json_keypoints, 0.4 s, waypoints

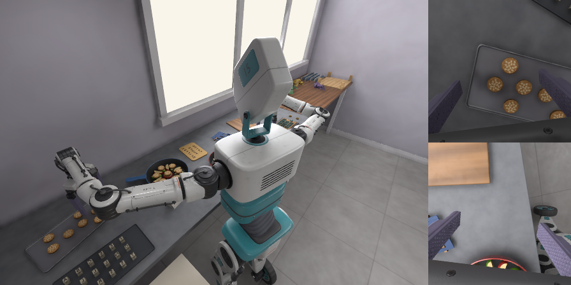R 389 -423 1038, 1 0 -100, -99 13 -1, 128. L 424 622 991, 1 -2 -100, -77 63 -3, 128. Base. Camera -372 480 1718, 69 -45 -57, -55 -84 0
{"right": {"points": [388.2, -423.4, 1157.7, 462.6, -432.8, 1038.3, 315.8, -413.7, 1037.1]}, "left": {"points": [422.6, 625.1, 1110.9, 367.1, 669.2, 989.0, 481.6, 575.5, 992.8]}, "base": [0.0, 0.0, 0.000]}

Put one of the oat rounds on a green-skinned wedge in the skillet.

{"right": {"points": [388.3, -423.5, 1157.7, 462.7, -432.8, 1038.3, 315.9, -413.8, 1037.1]}, "left": {"points": [412.5, 638.0, 1103.3, 357.8, 687.3, 983.2, 467.5, 588.0, 983.5]}}
